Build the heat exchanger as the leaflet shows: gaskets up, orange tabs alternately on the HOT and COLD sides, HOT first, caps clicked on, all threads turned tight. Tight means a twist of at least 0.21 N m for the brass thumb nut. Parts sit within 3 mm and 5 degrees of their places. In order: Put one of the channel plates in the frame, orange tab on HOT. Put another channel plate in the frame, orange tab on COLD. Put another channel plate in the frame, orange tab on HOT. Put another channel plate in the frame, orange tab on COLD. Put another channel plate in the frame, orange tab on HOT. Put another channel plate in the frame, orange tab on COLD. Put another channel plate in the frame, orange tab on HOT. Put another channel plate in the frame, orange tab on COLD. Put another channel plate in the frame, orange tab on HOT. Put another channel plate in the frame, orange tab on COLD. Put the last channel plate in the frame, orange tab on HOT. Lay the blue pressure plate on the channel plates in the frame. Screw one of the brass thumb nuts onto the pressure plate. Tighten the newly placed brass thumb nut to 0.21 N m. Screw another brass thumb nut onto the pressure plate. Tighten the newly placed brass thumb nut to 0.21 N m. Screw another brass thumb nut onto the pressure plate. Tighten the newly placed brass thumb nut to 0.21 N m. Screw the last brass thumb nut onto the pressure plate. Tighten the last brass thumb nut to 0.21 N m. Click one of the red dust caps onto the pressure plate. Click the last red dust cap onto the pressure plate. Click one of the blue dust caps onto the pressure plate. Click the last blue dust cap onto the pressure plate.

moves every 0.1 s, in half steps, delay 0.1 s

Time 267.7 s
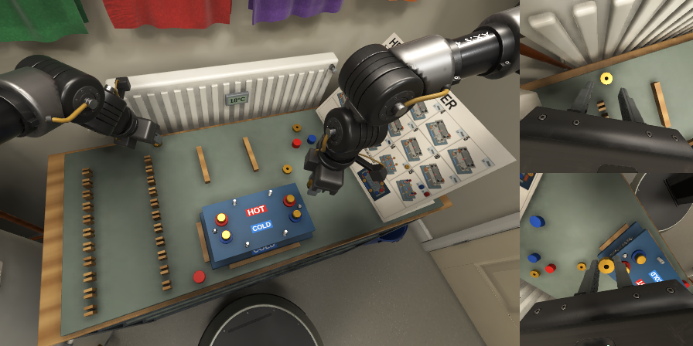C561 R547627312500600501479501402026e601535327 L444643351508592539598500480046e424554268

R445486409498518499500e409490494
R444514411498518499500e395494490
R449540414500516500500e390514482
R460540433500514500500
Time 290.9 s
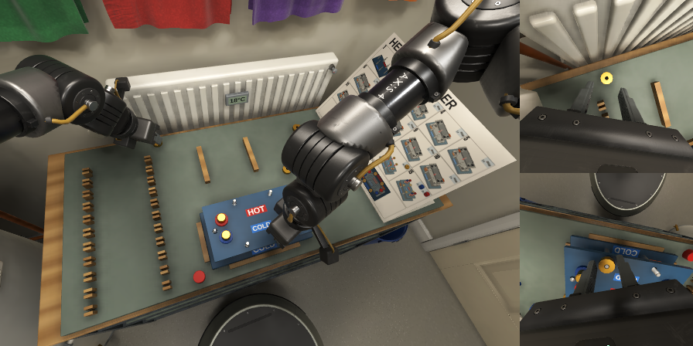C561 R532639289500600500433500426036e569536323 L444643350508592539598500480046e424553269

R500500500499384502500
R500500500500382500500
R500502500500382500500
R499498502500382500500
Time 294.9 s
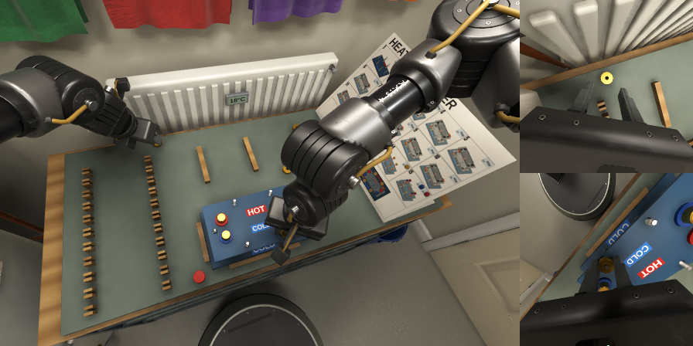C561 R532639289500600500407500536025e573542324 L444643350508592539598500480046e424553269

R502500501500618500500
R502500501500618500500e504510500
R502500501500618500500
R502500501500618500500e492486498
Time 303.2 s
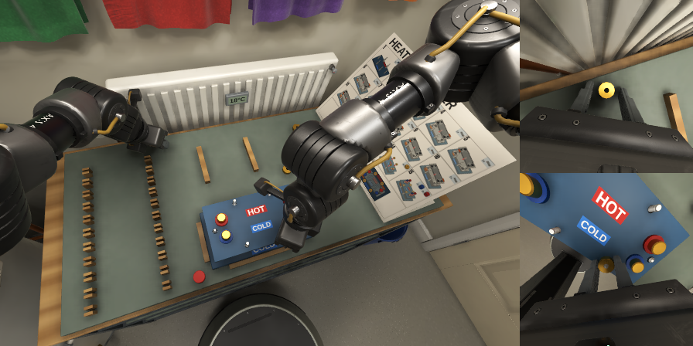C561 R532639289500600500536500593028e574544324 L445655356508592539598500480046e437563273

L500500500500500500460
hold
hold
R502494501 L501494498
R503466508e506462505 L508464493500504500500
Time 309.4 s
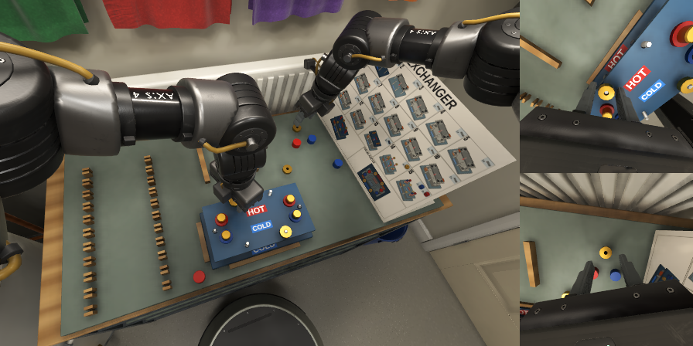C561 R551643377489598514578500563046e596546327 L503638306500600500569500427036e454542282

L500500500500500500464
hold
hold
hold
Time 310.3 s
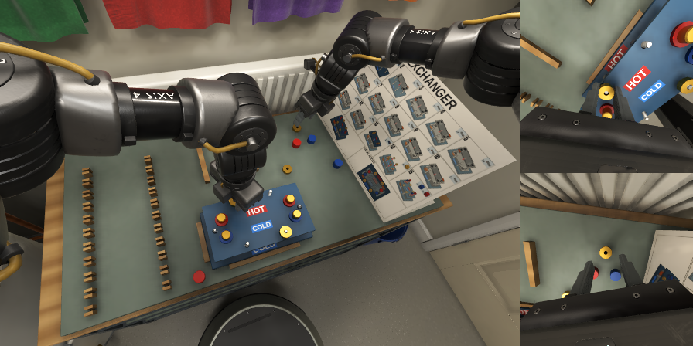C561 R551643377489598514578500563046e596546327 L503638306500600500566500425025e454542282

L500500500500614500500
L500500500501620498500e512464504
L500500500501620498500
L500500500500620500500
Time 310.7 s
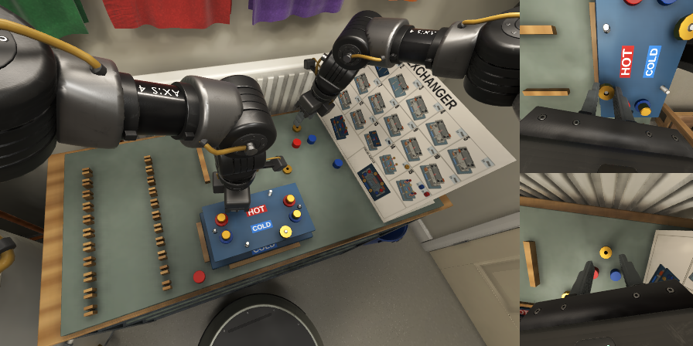C561 R551643377489598514578500563046e596546327 L503638306500600500499500400025e456537283

L500500500500620500500
L500500500500622500500
L500500500500620500500
L500500500500620500500e511484501
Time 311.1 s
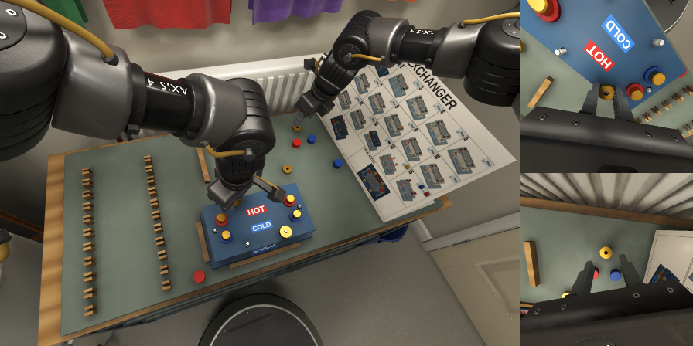C561 R551643377489598514578500563046e596546327 L503638306500600500427500432025e459531283

L500500500500620500500e500498500
L500500500500620500500
L500500500500620500500e500500500
L500500500500620500500e500498500
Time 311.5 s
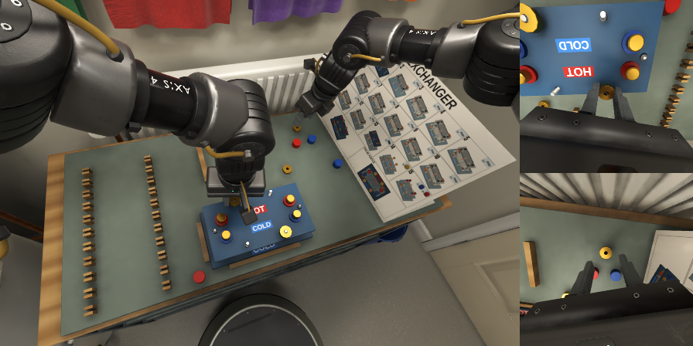C561 R551643377489598514578500563046e596547327 L503638306500600500400500504025e460529283

L500500500500622500500e496502500
L500500500500622500500e496502500
L500500500500620500500
L500500500500620500500e500502500
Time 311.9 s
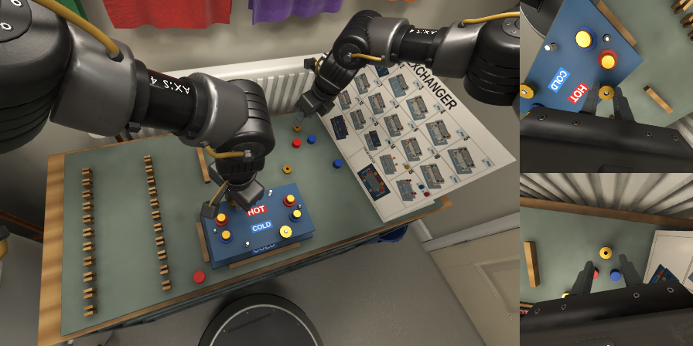C561 R551643377489598514578500563046e596546327 L503638306500600500434500575025e460529283

L500500500500622500500e500500500
L500500500500620500500e496504500
L500500500500620500500e500502500
L500500500500620500500e500500500
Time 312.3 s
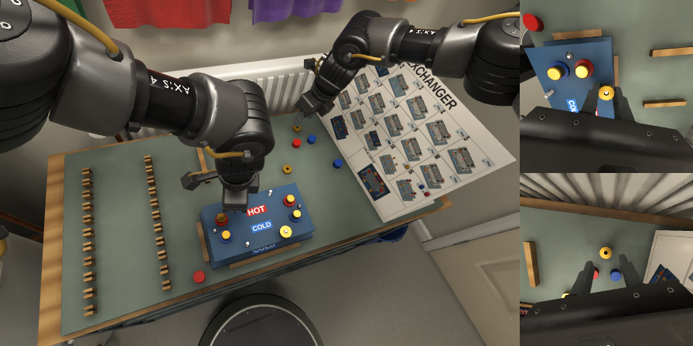C561 R551643377489598514578500563046e596546327 L503638306500600500508500600025e460529283

L500500500500620500500
L500500500500612500500
L500500500500576500500
hold
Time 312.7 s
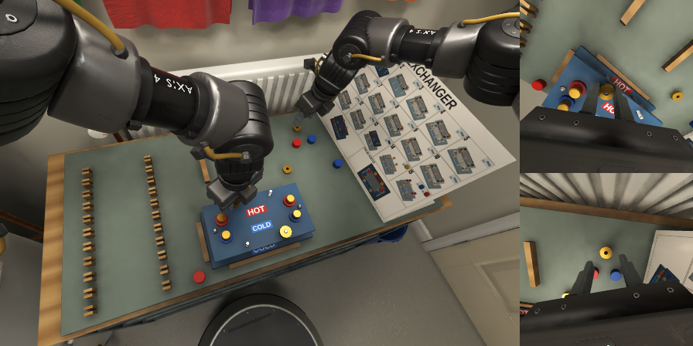C561 R551643377489598514578500563046e596546327 L503638306500600500575500566025e462527284

hold
hold
L500500500500500500511
hold
hold
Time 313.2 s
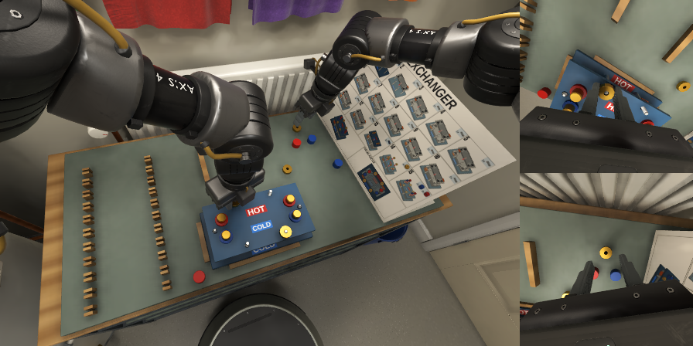C561 R551643377489598514578500563046e596546327 L503638306500600500580500560025e463526284

hold
L498500499500492500500
L498500499500456500500
L500500500500416500500
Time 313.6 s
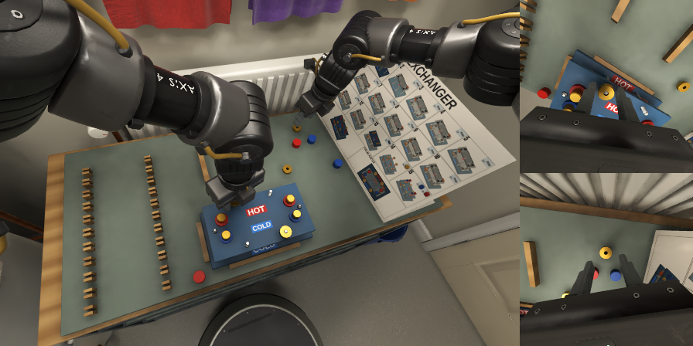C561 R551643377489598514578500563046e596546327 L503638306500600500579500561036e463526284

L500500500500390500500
L500500500500384500500
L500500500500382500500
L501500498500382500500
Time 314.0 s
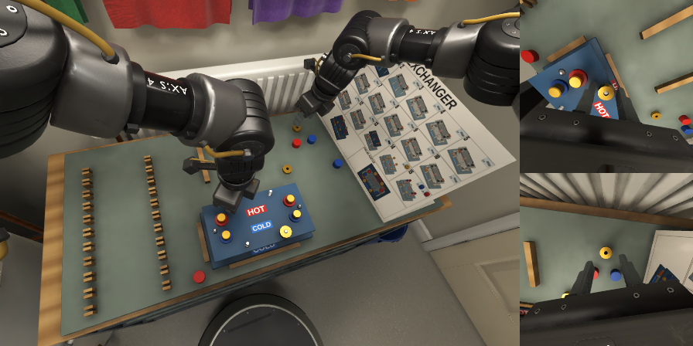C561 R551643377489598514578500563046e596546327 L503638306500600500527500596036e459531283

L501500498500384500500
L500500500500384500500
L500500500500382500500
L500500500500382500500
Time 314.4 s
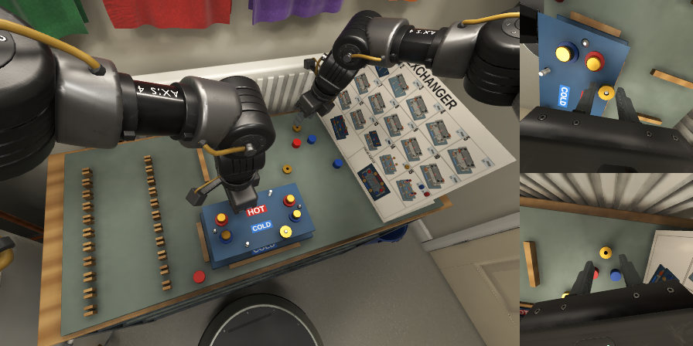C561 R551643377489598514578500563046e596546327 L503638306500600500451500587036e455538283

L500500500500384500500
L498500499500382500500e491524495
L500500500500382500500
L501500498500382500500e500504500
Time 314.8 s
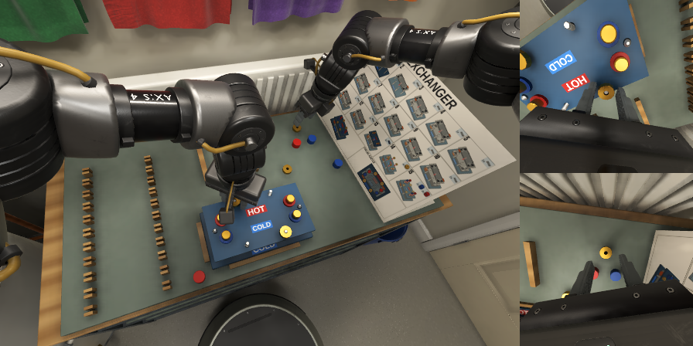C561 R551643377489598514578500563046e596546327 L503638306500600500404500527036e453544282

L501500498499384502500e505498503
L500498500499382502500e505492503
L502498501500382500500e500498500
L500500500500384500500e502494501
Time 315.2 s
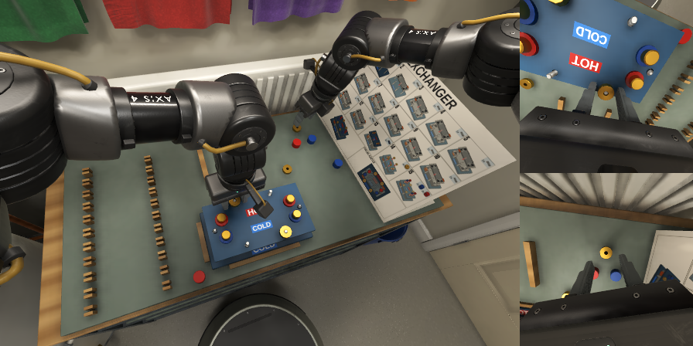C561 R551643377489598514578500563046e596547327 L503638306500600500413500451036e453544282

L498502499500384500500
L500500500500382500500e500502500
L500500500500380500500e498504499
L500498500500382500500e500492500
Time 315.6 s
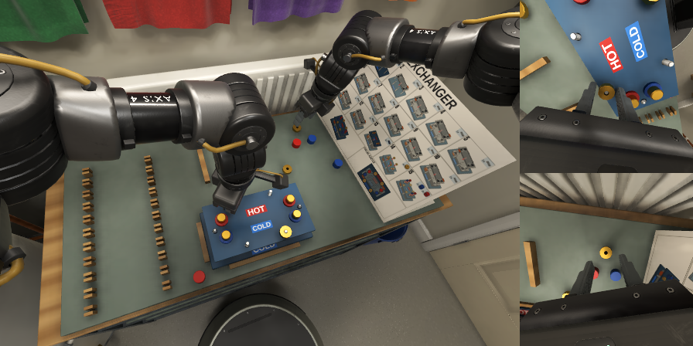C561 R551643377489598514578500563046e596546327 L503638306500600500473500404036e453545282

L500500500500382500500e500500500
L499500497500382500500e500494500
L501500498500382500500
L500498500500382500500e498498499
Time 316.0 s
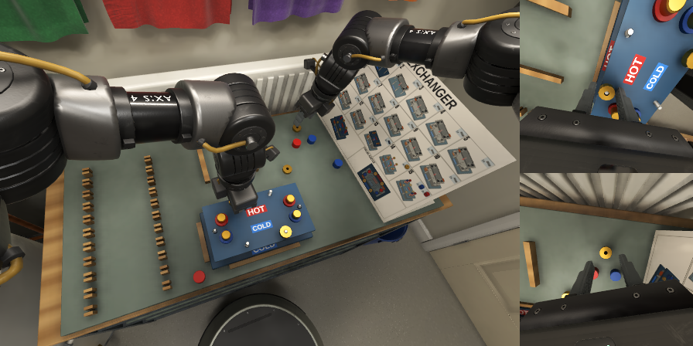C561 R551643377489598514578500563046e596546327 L503638306500600500549500413036e453544282

L500502500500382500500e500502500
L500500500500390500500
L500498500500426500500
hold
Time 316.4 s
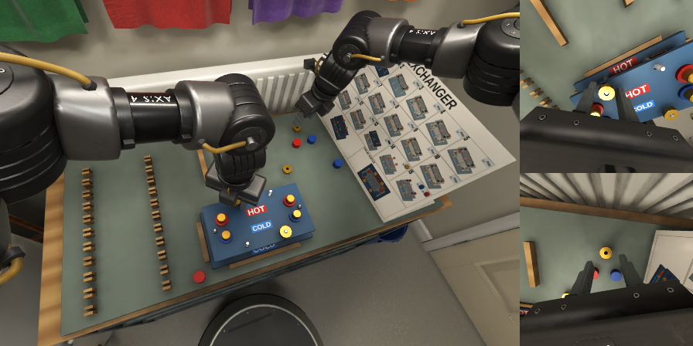C561 R551643377489598514578500563046e596546327 L503638306500600500596500472036e453545282

hold
L501500498500500500464
hold
hold
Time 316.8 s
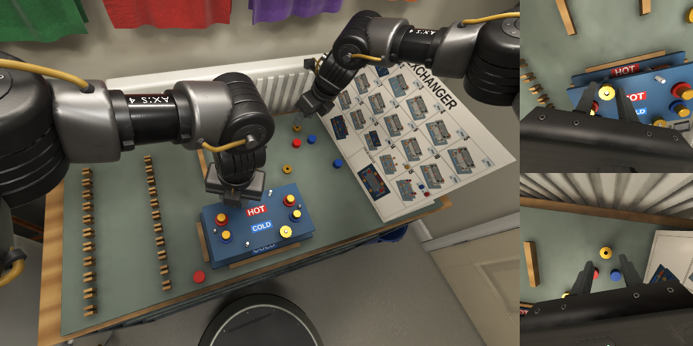C561 R551643377489598514578500563046e596546327 L503638306500600500599500487036e452546282

L500500500
hold
hold
L500500500500508500500
L500500500500546500500
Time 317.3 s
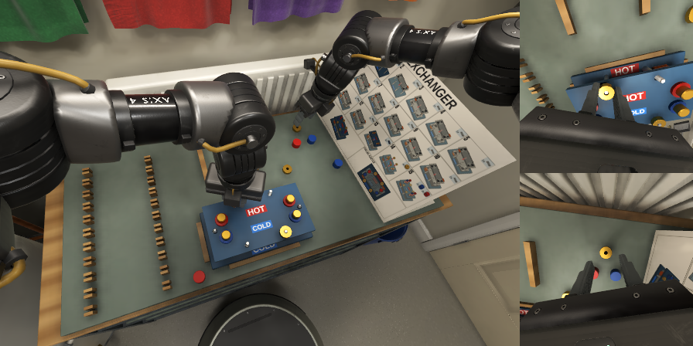C561 R551643377489598514578500563046e596546327 L503638306500600500599500487025e452546282

L500500500500590500500e505472503
L500500500500616500500
L500500500500622500500
L500500500500622500500
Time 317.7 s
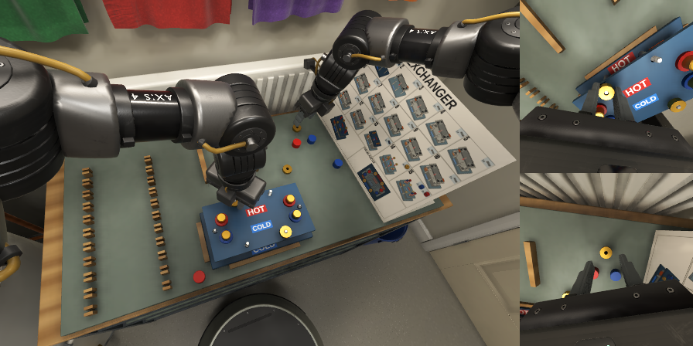C561 R551642377489598514578500563046e596546327 L503638306500600500581500442025e454542282

L500500500500624500500e516466508
L500500500500624500500
L500500500500624500500
L500500500500624500500
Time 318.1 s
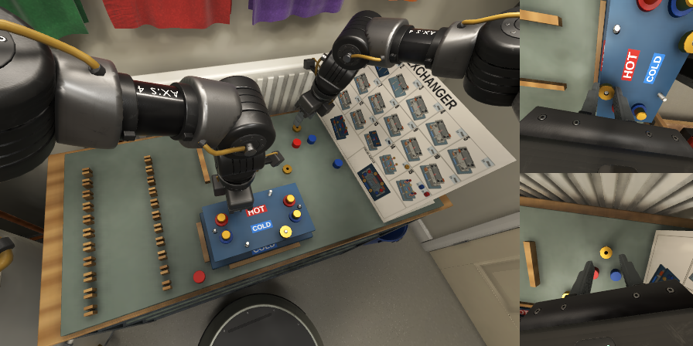C561 R551643377489598514578500563046e596546327 L503638306500600500513500401025e456536283

L500500500500624500500e519466503
L500500500500624500500
L500500500500624500500e511484501
L500500500500624500500e500498500
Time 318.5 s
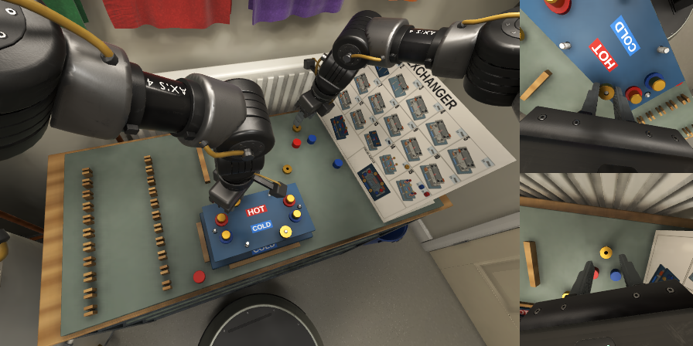C561 R551643377489598514578500563046e596546327 L503638306500600500436500423025e460530283

L500500500500624500500
L500500500500624500500e500500500
Re497496501 L500500500500624500500
L500500500500624500500e496502500
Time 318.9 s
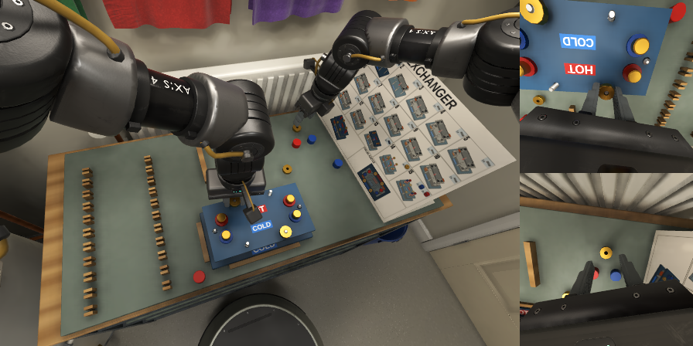C561 R551643377489598514578500563046e596546327 L503638306500600500400500495025e461529283

L500500500500624500500e502496501
L500500500500622500500e496504500
L500500500500624500500e500502500
L500500500500624500500e500500500
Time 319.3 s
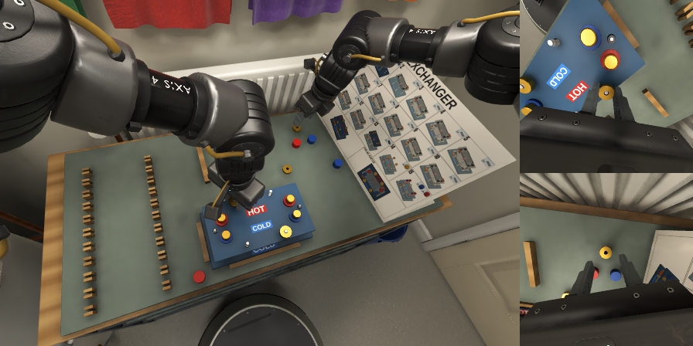C561 R551643377489598514578500563046e595546327 L503638306500600500429500570025e461529284

L500500500500624500500e500498500
L500500500500624500500e500498500
L500500500500622500500e500500500
L500500500500624500500e500502500
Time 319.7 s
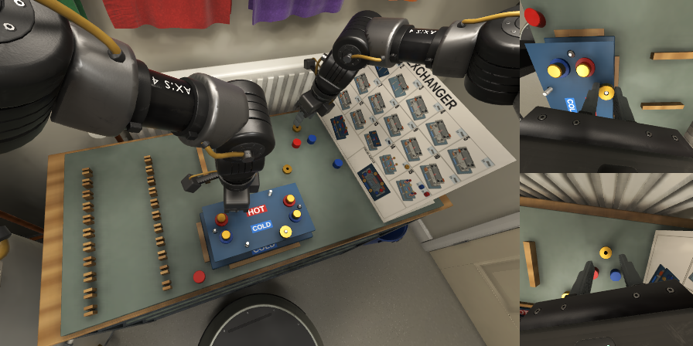C561 R551643377489598514578500563046e596546327 L503638306500600500503500600025e461529284

L500500500500622500500e500498500
L500500500500624500500
L500500500500616500500
L500500500500578500500
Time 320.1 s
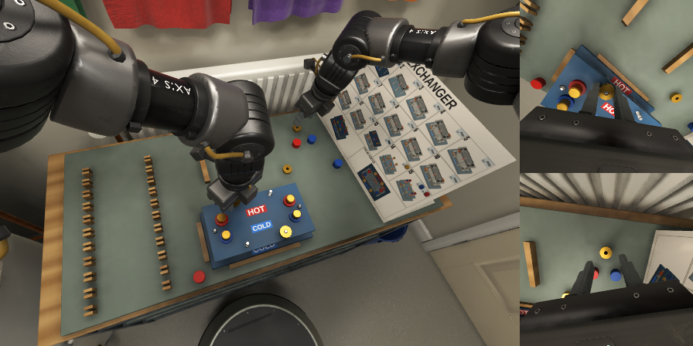C561 R551643377489598514578500563046e596546327 L503638306500600500575500566025e461528284

L500500500500534500500
hold
hold
hold
